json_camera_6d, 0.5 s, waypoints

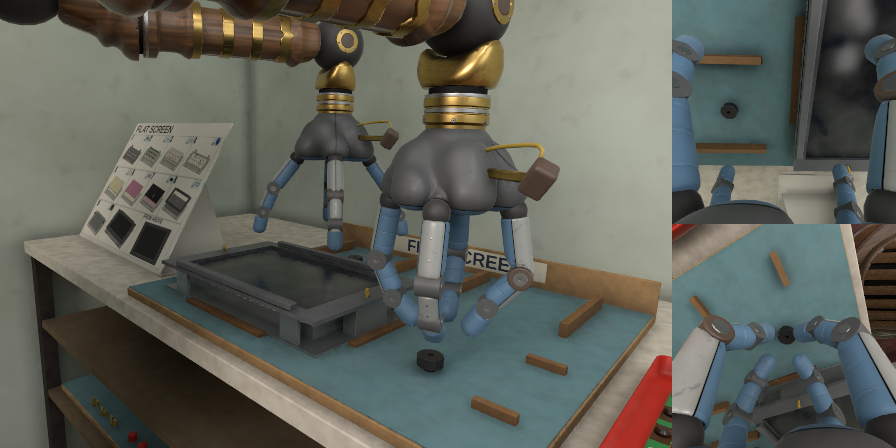R 104 89 467, -3 98 18, -91 -10 39, 37, tips 0 -29 178, 28 0 179, 0 28 178, -29 0 179. L -8 3 773, -3 98 17, 5 18 -98, 195, tips 0 116 176, 116 0 177, 0 -116 175, -116 0 177. Camera 1026, 2 -98 -18
{"right": {"position": [0.104, 0.089, 0.467], "rotation": [-0.405, 0.153, -0.901, -0.914, -0.100, 0.394], "gripper": 0.037, "thumb": [0.000, -0.029, 0.178], "index": [0.028, 0.000, 0.179], "middle": [0.000, 0.028, 0.178], "ring": [-0.029, 0.000, 0.179]}, "left": {"position": [-0.008, 0.003, 0.773], "rotation": [0.998, 0.024, 0.059, 0.053, 0.175, -0.983], "gripper": 0.195, "thumb": [0.000, 0.116, 0.176], "index": [0.116, 0.000, 0.177], "middle": [0.000, -0.116, 0.175], "ring": [-0.116, 0.000, 0.177]}}

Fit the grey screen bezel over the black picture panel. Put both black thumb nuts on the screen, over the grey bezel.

{"right": {"position": [0.098, 0.108, 0.476], "rotation": [-0.154, 0.173, -0.973, -0.988, -0.051, 0.147], "gripper": 0.037, "thumb": [0.000, -0.028, 0.178], "index": [0.028, 0.000, 0.178], "middle": [0.000, 0.028, 0.179], "ring": [-0.029, 0.000, 0.179]}, "left": {"position": [0.035, -0.005, 0.848], "rotation": [0.821, -0.082, 0.565, 0.571, 0.166, -0.804], "gripper": 0.195, "thumb": [0.000, 0.116, 0.176], "index": [0.116, 0.000, 0.177], "middle": [0.000, -0.116, 0.176], "ring": [-0.116, 0.000, 0.177]}}
